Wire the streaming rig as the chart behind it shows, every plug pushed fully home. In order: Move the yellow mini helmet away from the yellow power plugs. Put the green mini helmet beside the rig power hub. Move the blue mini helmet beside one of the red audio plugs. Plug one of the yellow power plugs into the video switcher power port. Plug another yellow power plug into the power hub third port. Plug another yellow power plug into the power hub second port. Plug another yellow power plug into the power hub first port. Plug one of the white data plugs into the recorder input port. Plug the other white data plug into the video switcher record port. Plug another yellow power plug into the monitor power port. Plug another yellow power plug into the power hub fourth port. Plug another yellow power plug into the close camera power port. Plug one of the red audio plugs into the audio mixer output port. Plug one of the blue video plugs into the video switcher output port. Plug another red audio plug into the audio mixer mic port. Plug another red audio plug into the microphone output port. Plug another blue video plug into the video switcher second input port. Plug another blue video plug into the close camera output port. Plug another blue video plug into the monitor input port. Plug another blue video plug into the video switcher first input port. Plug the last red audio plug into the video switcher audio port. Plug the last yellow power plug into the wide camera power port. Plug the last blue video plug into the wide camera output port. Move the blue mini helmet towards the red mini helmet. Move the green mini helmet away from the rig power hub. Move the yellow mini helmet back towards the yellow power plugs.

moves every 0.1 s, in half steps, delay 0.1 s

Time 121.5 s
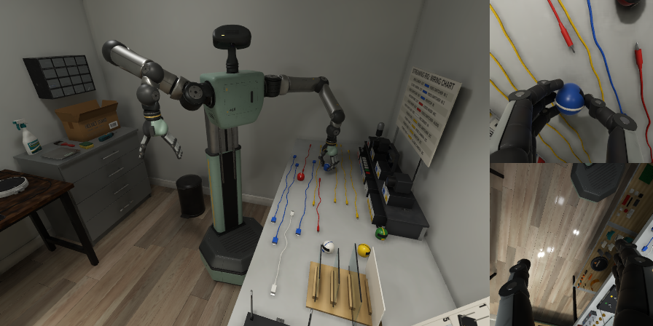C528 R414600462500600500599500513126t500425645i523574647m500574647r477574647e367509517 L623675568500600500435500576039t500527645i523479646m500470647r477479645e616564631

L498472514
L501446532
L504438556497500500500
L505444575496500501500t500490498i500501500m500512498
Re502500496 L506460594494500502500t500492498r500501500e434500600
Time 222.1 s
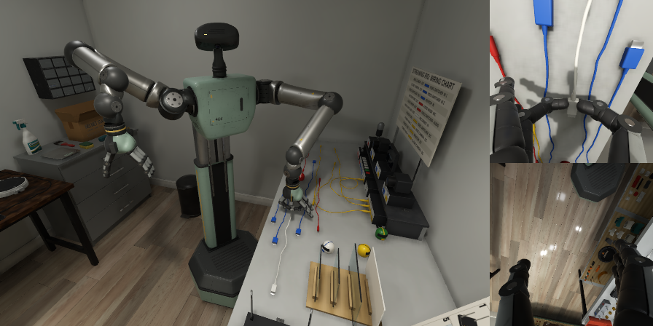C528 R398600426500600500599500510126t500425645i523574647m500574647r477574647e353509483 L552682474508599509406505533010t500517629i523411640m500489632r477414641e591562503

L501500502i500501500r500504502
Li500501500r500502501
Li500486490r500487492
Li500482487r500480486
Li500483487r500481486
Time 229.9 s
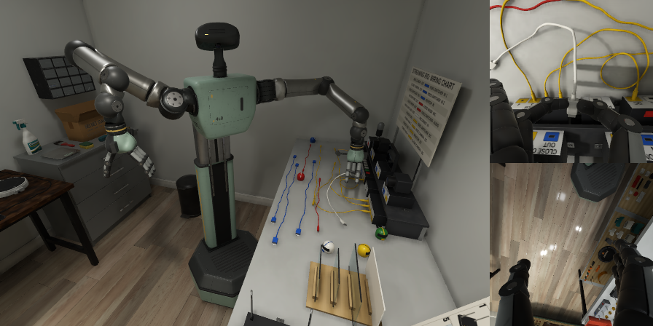C528 R398600426500600500599500510126t500425645i523574647m500574647r477574647e353509483 L638660513505599488546508589010t500517629i523398630m500489632r477396628e608557583

L530576552502484499500
L532580534500488500500
L529570513500494500500
L526558499e506526461
L521542495e503528470
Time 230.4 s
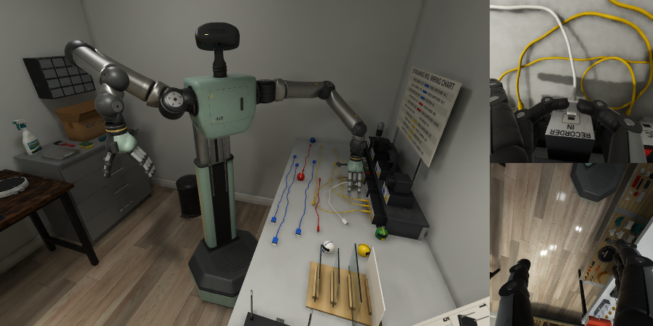C528 R399600426500600500599500510126t500425645i523574647m500574647r477574647e353509482 L647681523505599490535507593010t500517629i523398630m500489632r477396628e608562581

L513528498e504518475
L506512498
hold
hold
hold
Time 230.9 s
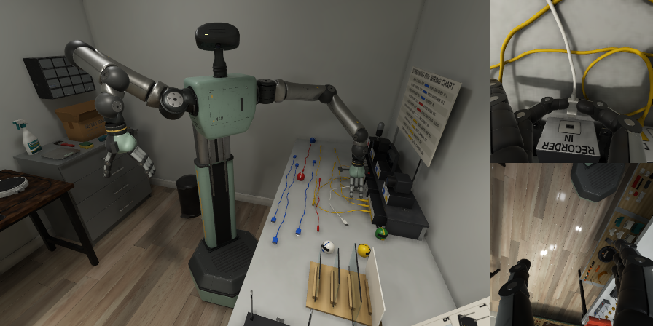C528 R398600426500600500599500510126t500425645i523574647m500574647r477574647e353509483 L649687522505599490535508593010t500517629i523398630m500489632r477396628e609567575

hold
hold
L497496500
hold
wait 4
L506498498499498498500
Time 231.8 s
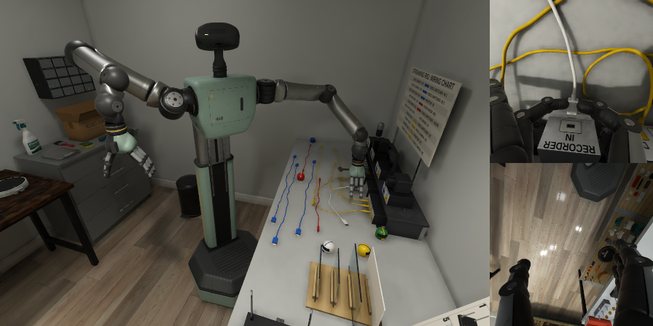C528 R398600426500600500599500510126t500425645i523574647m500574647r477574647e353509482 L649687522506599490535508593010t500517629i523398630m500489632r477396628e609566575

L514498495499498496500
L517498493
L515498494499500498500
L513498498
L509498499
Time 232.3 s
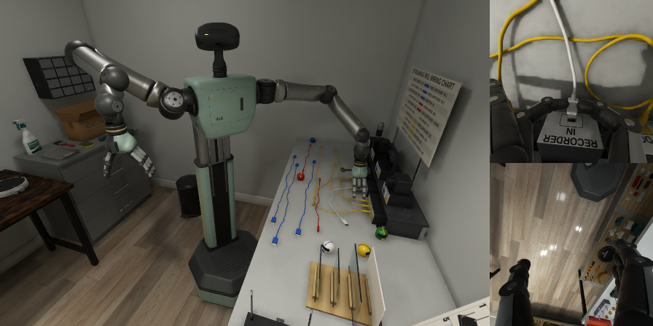C528 R398600426500600500599500510126t500425645i523574647m500574647r477574647e353509482 L653687520507599489534508594010t500517629i523398630m500489632r477396628e610567573

L506498498
L504498499
L504498499
L506498498
L507498500
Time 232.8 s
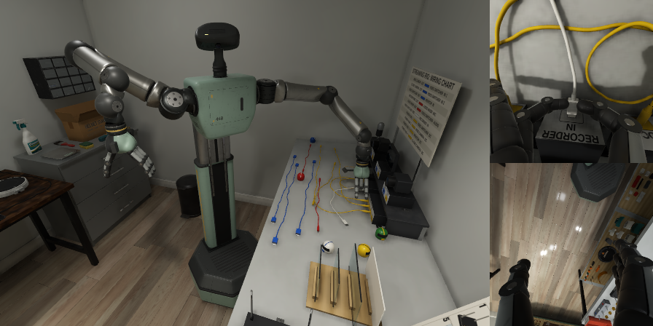C528 R398600426500600500599500510126t500425645i523574647m500574647r477574647e353509482 L655687519508599489534508594010t500517629i523398630m500489632r477396628e610568571

L509498499
L510496497
L514496495
L517498493
L520498493499498498500r500499498
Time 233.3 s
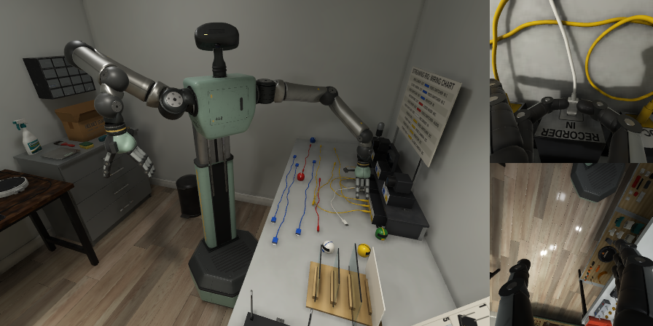C528 R398600426500600500599500510126t500425645i523574647m500574647r477574647e353509482 L656687519507599489535507593009t500516629i523398630m500489632r477396628e610568570

L521498492r500498498
L524498492r500498497
L523498491r500497497
hold
L515496494
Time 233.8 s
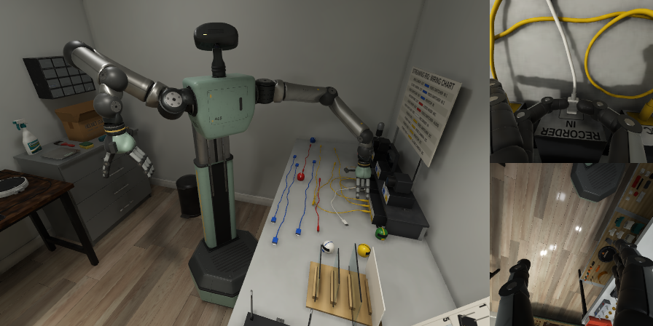C528 R398600426500600500599500510126t500425645i523574647m500574647r477574647e353509482 L657687519507599489537507593010t500516629i523398630m500489632r477396627e610569568

L511496495
L509496496
hold
hold
L506498498498496501500t500483489i500499499m500528478r500499499
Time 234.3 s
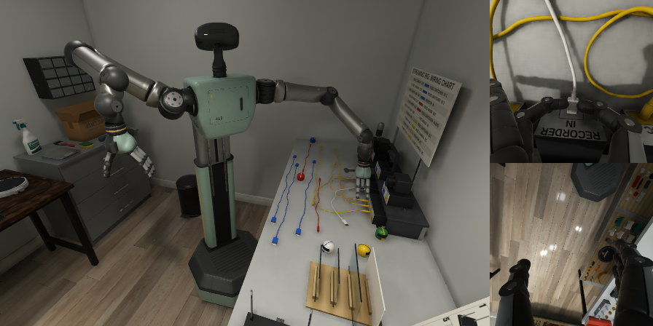C528 R398600426500600500599500510126t500425645i523574647m500574647r477574647e353509482 L657687519508599489537507592010t500516629i523398630m500489632r477396627e610568569

L502500503498498501500t500494497m500512494r500501500
L495502504494496505500t500501500i500499500m500501500r500499500
L488502504487492507500m500499500
L482504506483492507500t500501500r500499499
L480502507483492507500i500500501m500500499
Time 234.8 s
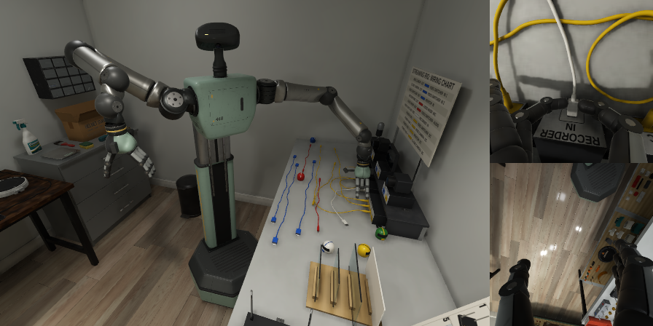C528 R399600426500600500599500510126t500425645i523574647m500574647r477574647e353509482 L656688519505598483535514592013t500518629i523398630m500488633r477397628e610568572

L486498505t500503499i500499500m500498499
L494498502497498502500t500504499m500497499
Lt500502500m500495499r500501501
Lt500499501m500497500
L498498501t500497501m500499500r500501501
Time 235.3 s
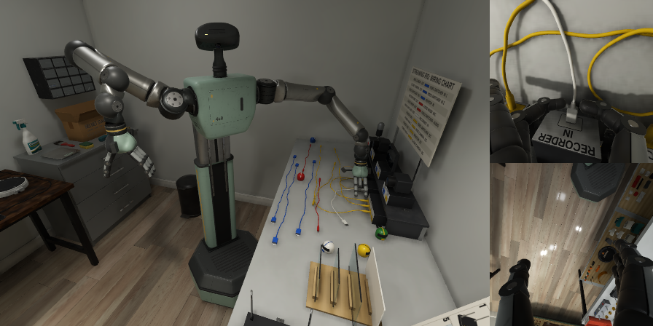C528 R398600426500600500599500510126t500425645i523574647m500574647r477574647e353509482 L654688520503597477532521592019t500521628i523398629m500484631r477396628e609569577

Lr500501501
Lt500496500m500504499r500501501
Lt500495500m500506499
hold
Lt500496500
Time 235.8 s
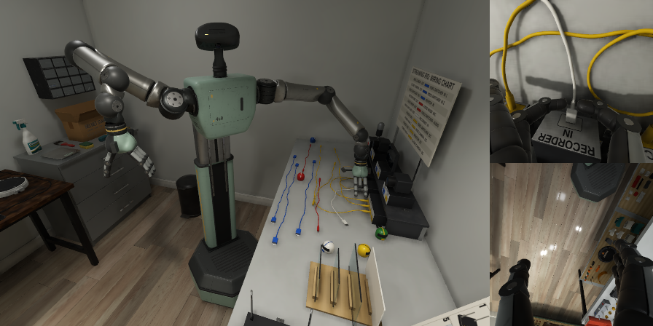C528 R398600426500600500599500510126t500425645i523574647m500574647r477574647e353509482 L653688520503597477532521592011t500516629i523398629m500487630r477397629e609568577

Lt500501500m500501500
Lt500498498i500502502m500505497r500502501
Lt500494496i500505504m500511494r500504504
Lt500490494i500506505m500516490r500506505
Lt500493496i500506505m500510494r500506505
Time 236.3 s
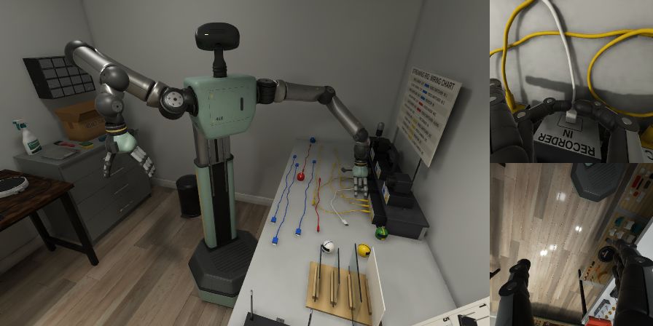C528 R398600426500600500599500510126t500425645i523574647m500574647r477574647e353509482 L653688520503597477532521592002t500513628i523401632m500493628r477400631e609568577

Lt500496499i500506505m500505498r500506505
L503498500t500499500i500506505m500501500r500506505
L506498498i500506504m500501501r500507505
L509498496t500499500i500501500r500502501
L514498495i500498498r500498499
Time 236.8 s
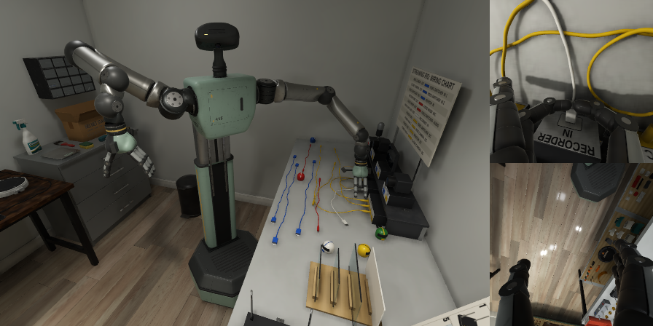C528 R398600426500600500599500510126t500425645i523574647m500574647r477574647e353509482 L654688520502597477532521592002t500512628i523409639m500493629r477409639e609569577

L517498493i500500499r500498499
L520500490
L521498492i500500501m500501500r500499499
L521498492i500497498r500496497
L520498493i500496498r500495496
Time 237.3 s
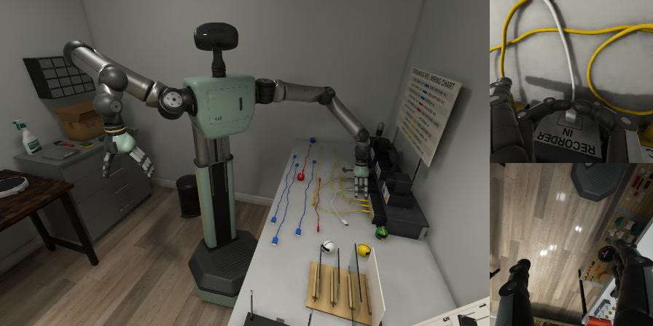C528 R398600426500600500599500510126t500425645i523574647m500574647r477574647e353509482 L654688520502597477532521592002t500512628i523407637m500493629r477407637e609569575

L514498495t500500501i500495496m500500501
L511498495i500493494r500497497
hold
Li500496496
Lr500495496
Li500495496
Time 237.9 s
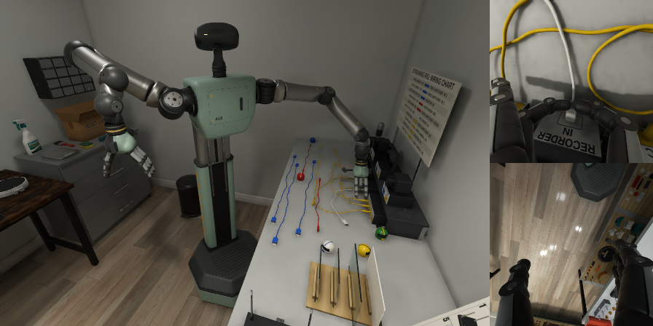C528 R398600426500600500599500510126t500425645i523574647m500574647r477574647e353509482 L654688520503597477532521592002t500512628i523405635m500493629r477405635e609569576

L510500497t500501500m500499501
L507500500t500505500i500494495m500493501r500496497
L504500502t500510502m500488501r500497497
Lt500510501i500497497m500487501
L502498499m500487502r500497497
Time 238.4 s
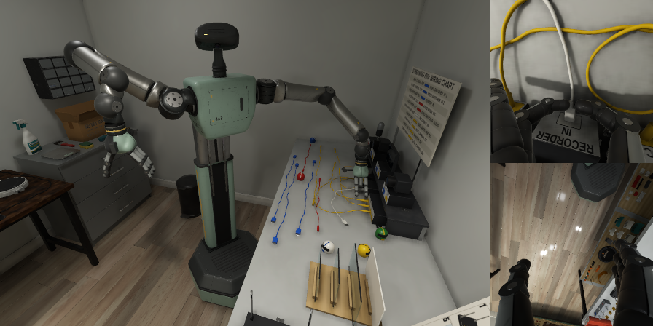C528 R398600426500600500599500510126t500425645i523574647m500574647r477574647e353509482 L654688520503597477532521592009t500516629i523399631m500489629r477400631e609569576

L497498502m500491501
L491482504i500497497m500497500
L484456504
L467436509t500501500m500502500
L446428517501502502500
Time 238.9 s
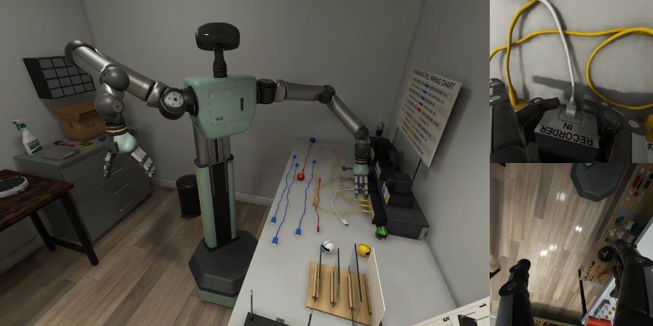C528 R399600426500600500599500510126t500425645i523574647m500574647r477574647e353509483 L654684520503597477532521592029t500523629i523400632m500477631r477400632e608567580

L430432506501508502500m500501500
L422442477503516500500
L426456445504524499500r500496496
L440474420504530499500
L451486405504534499500e525494428
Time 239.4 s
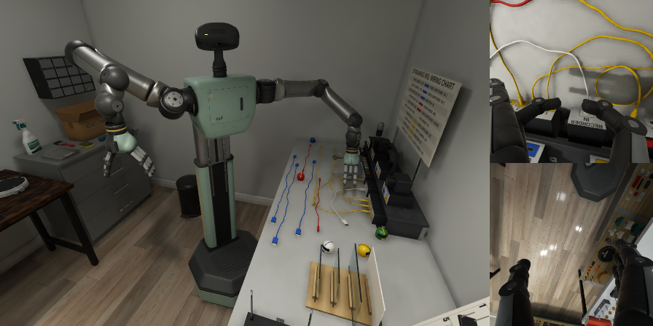C528 R398600426500600500599500510126t500425645i523574647m500574647r477574647e353509482 L636668517501598478542519589028t500524629i523400631m500478631r477400632e605562592

L456490401505538496500e524490414
L459488402505540496500e522492403
L455490404505540496500e516494400
L455494404504540495500
L457496403503542493500
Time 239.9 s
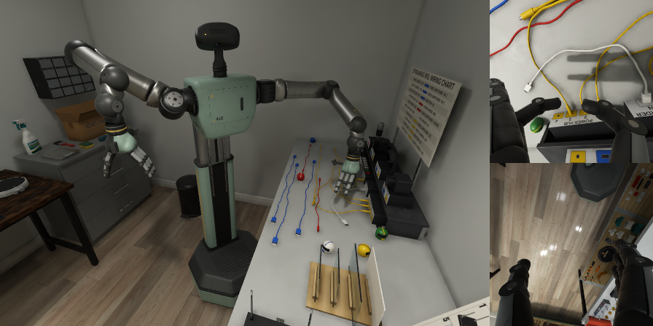C528 R399600426500600500599500510126t500425645i523574647m500574647r477574647e353509482 L623665490497599483571514569028t500524629i523400631m500478631r477400631e611560568

L461508408503544493500
L463526411503544493500
L470546428503538493500
L477562450501526494500
L485564469499516498500e483528446
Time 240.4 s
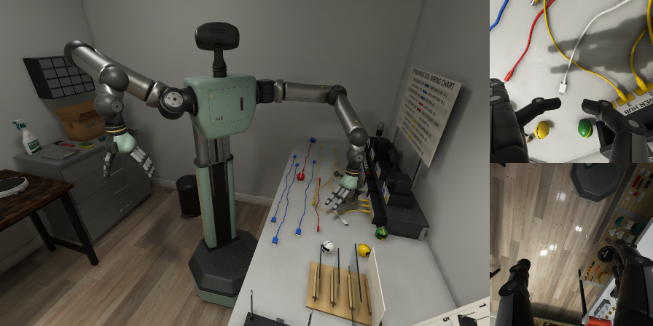C528 R398600425500600500599500510126t500425645i523574647m500574647r477574647e353509483 L613670466498599488593507536028t500524629i523400631m500478631r477400631e609563541

L493554483499506498500
L496532491
L496514498
L498502501
hold
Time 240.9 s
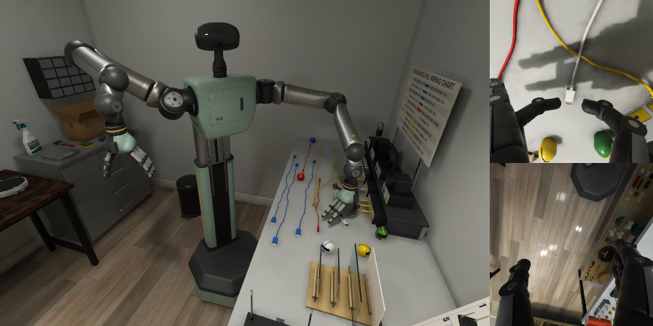C528 R398600426500600500599500510126t500425645i523574647m500574647r477574647e353509483 L610683460498599488596505529028t500524629i523400631m500478631r477400631e606569532

hold
hold
L501498502
L502498503
hold
hold
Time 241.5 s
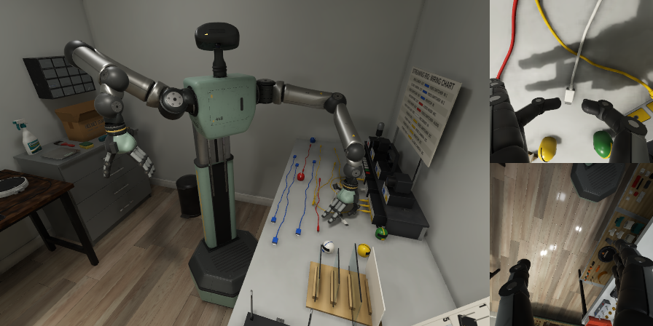C528 R398600426500600500599500510126t500425645i523574647m500574647r477574647e353509483 L611683461498599487595505529028t500524629i523400631m500478631r477400631e606568532

hold
L497510500500506500500
L496524501500512500500
L496530501500512500500
L496528501500508500500
L498524501
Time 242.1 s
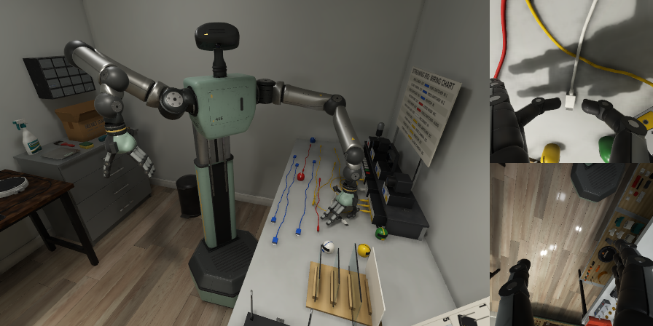C528 R398600426500600500599500510126t500425645i523574647m500574647r477574647e353509483 L610687460497599488597505523028t500524629i523400631m500478631r477400631e605571530

L500518503
L500510503
hold
hold
hold
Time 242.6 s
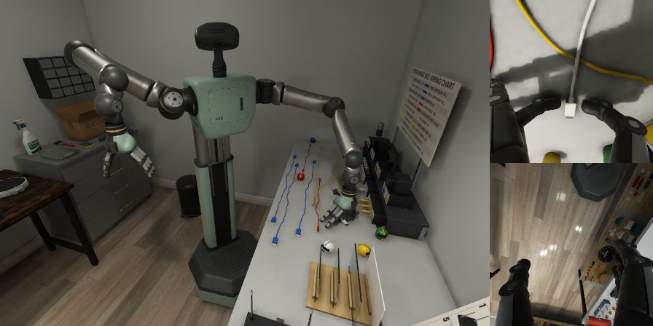C528 R398600426500600500599500510126t500425645i523574647m500574647r477574647e353509483 L610691460498599488598505522027t500523628i523400631m500478630r477400631e604573529

L496500501t500501502
L494498499
L494500499
L497504500
hold
hold
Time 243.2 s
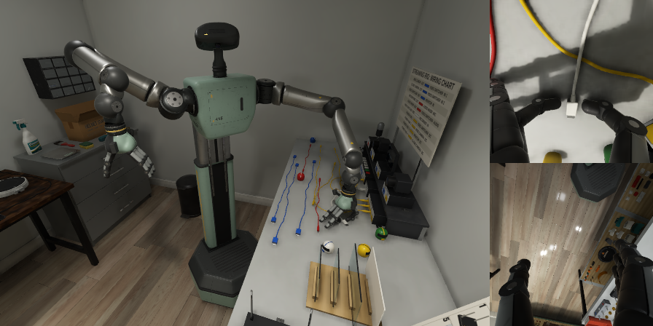C528 R398600426500600500599500510126t500425645i523574647m500574647r477574647e353509483 L609691460498599488598505522028t500523628i523400631m500478630r477400631e604573528

hold
Lt500499501i500498498m500502500r500497498
L497504502t500496501m500505500
hold
Lm500505500
Lt500497501i500497497m500505500
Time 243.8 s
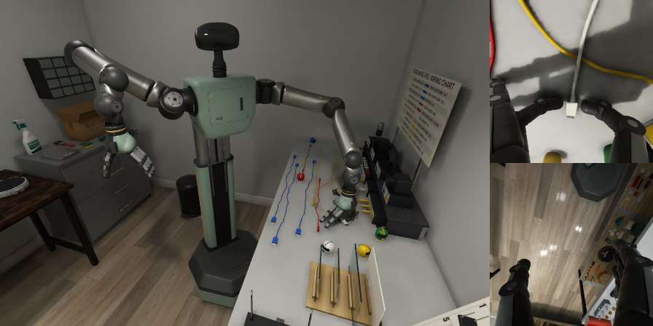C528 R398600426500600500599500510126t500425645i523574647m500574647r477574647e353509482 L609691460498599488598505522022t500521628i523401632m500482630r477398630e604573528

Lm500505500
Lt500497500m500505500
L497504502t500497500m500505500
Lt500501501m500501500
Lt500493497i500498498m500513493r500503502
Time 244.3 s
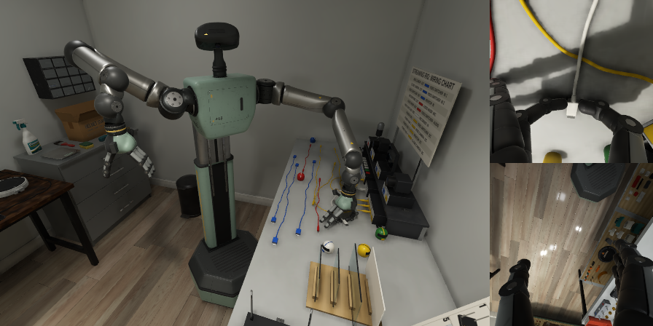C528 R398600426500600500599500510126t500425645i523574647m500574647r477574647e353509483 L609691460498599488598505522013t500519628i523401632m500488631r477397629e604573528

Lt500485491i500501501m500524482r500506505
Lt500479486i500504503m500531472r500506505
Li500506505m500530474r500506505
L498494501t500478486i500508506m500532473r500506505
L500486503i500506505r500507505
